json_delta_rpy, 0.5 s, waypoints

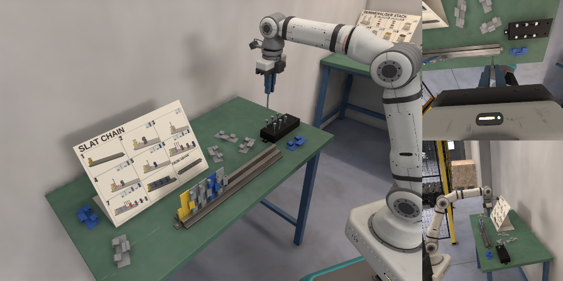R 312 -456 309, 0 -1 -100, -90 -44 0, 11. Base. Camera 766 409 782, -20 -79 -58, -96 29 -6

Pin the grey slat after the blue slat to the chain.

{"arm": {"position": {"x": 170.0, "y": 118.7, "z": -10.7}, "rotation": {"roll": 0.2, "pitch": -0.3, "yaw": 0.0}, "grip": 0.00}}
